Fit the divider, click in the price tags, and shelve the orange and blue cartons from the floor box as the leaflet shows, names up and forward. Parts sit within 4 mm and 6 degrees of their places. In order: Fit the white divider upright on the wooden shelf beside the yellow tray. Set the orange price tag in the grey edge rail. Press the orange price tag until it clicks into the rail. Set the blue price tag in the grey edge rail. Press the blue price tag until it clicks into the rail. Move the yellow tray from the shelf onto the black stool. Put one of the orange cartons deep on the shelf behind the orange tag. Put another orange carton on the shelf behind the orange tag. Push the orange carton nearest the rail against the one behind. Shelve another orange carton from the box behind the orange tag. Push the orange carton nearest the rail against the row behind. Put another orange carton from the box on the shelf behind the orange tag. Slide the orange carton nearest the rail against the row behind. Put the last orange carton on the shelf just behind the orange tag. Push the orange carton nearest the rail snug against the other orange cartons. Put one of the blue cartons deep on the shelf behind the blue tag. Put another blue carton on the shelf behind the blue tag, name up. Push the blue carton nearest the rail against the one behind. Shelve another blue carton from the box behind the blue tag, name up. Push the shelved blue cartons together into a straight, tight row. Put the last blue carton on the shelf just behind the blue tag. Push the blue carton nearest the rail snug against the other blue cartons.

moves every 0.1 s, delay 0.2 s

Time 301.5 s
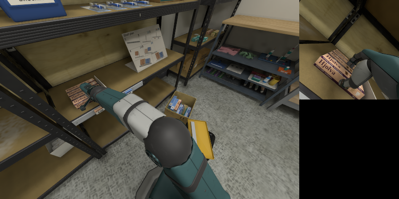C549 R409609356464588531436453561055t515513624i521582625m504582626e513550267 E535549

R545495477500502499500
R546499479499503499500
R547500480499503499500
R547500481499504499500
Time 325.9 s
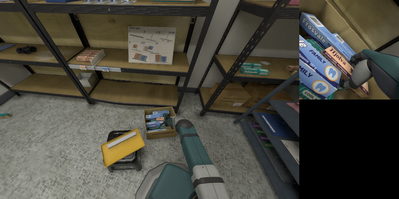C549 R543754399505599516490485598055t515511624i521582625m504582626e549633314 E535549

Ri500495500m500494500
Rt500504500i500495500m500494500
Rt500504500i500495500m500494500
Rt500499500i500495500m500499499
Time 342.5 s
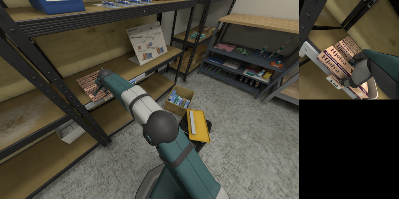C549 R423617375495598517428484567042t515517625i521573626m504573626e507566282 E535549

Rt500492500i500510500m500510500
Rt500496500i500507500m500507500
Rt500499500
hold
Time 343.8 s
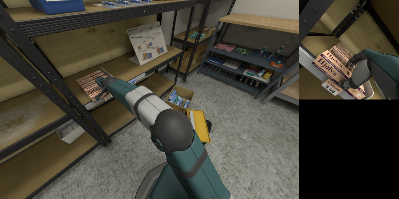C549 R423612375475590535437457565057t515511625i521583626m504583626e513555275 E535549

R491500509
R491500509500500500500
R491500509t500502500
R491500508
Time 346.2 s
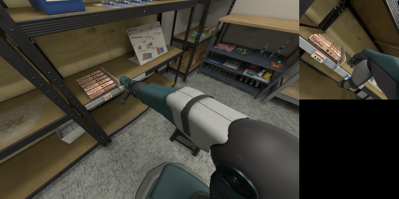C549 R462605368478588542449453572057t515511625i521583626m504583626e535538259 E535549

B500500496
B500500488
B500500479
R501500500 B500500470
B500500462
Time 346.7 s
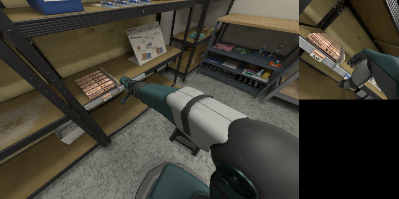C549 R462605368478588542449453572057t515511625i521583626m504583626e535538259 E535549

R501500500 B500500454
B500500448
R501500500 B500500442
B500500436
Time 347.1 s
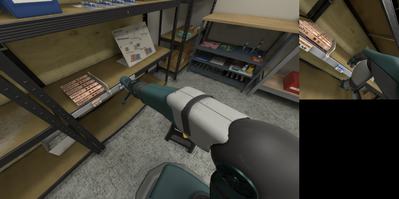C549 R463606368478588542449453572057t515511625i521583626m504583626e535538259 E535549

R501499501500500501500 B500500430
B499500425
R501500500500500500500 B499500422
B500500420
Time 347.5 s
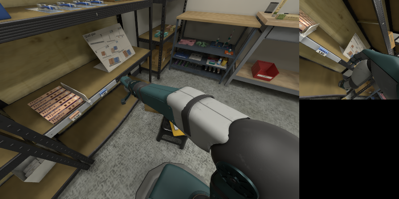C549 R463605369478588542450453573057t515511625i521583626m504583626e536538259 E535549

B500500418
B500500416
B500500416
B500500417
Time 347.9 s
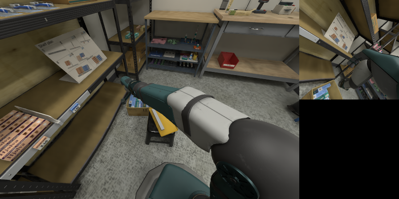C549 R463606369478588542450453573057t515511625i521583626m504583626e535538259 E535549

B499500420
B499500423
B500500426
B500500430
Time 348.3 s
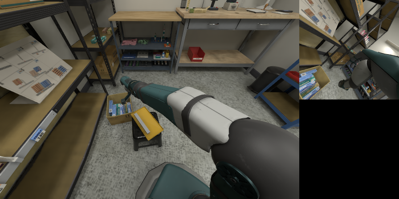C549 R463606368478588542450453573057t515511625i521583626m504583626e536538259 E535549

B500500435
B500500442
R500500500 B500500449
B499500456
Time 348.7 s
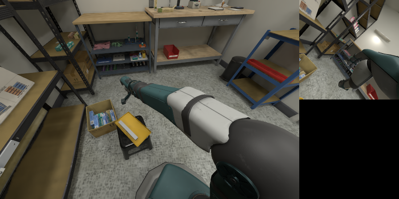C549 R463606368478588542450453573057t515511625i521583626m504583626e536538259 E535549

B499500463
R500499500 B500500471
B500500480
R499500500 B500500489
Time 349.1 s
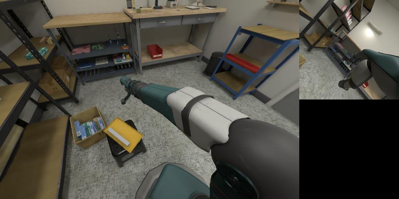C549 R463605368478588542450453573057t515511625i521583626m504583626e535538259 E535549

R499500499 B501500497
B508500503
B517500509
B528500515
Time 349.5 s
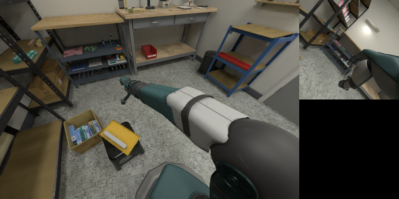C549 R462605368478588542450453572057t515511625i521583626m504583626e535538259 E535549

B537500521
R500500500 B546501525
R499500500 B553501528
B560502529
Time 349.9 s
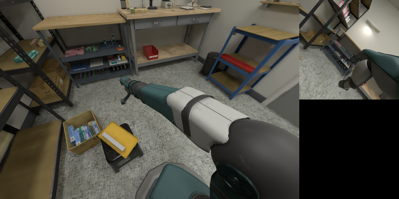C549 R462605368478588542450453572057t515511625i521583626m504583626e536538261 E535549

B564502531
R500500499500500500500 B567502533
B569502532
B569502533
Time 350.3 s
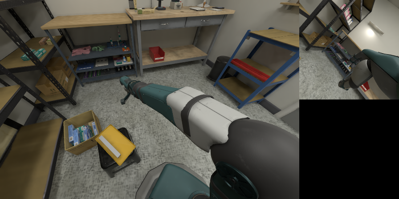C549 R462605368478588542449453572057t515511625i521583626m504583626e535538259 E535549

B567502532
R499500500 B564502531
B559502528
B553502524
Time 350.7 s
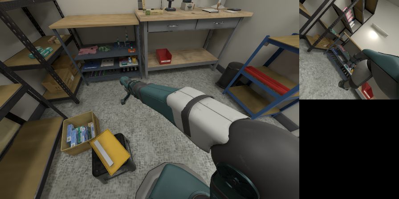C549 R462605368478588542449453572057t515511625i521583626m504583626e536538261 E535549

B545501520
B536501516
R501499500 B527501512
B517501508
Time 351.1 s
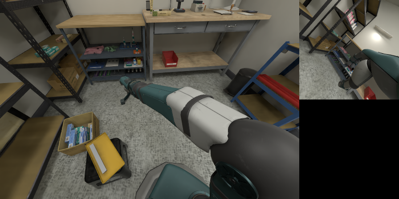C549 R462606368478588542449453572057t515511625i521583626m504583626e534538259 E535549

B507500502
hold
hold
B502500502
